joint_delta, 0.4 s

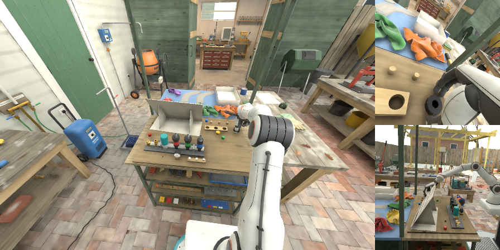R joints 10 43 75 -28 30 22, 836 -152 36, 2 -1 -100, 91 -41 2, 63, tips 21 25 177, 33 108 178, 9 109 178, -14 57 94, -30 55 85. Torso joints 455. Base. Head 6 40. Camera 28 165 712, 76 9 -64, 11 -99 0

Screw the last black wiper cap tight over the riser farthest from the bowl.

R500500502499497503494t501504500i500496500m500496500r500500500l500501500 B500500500
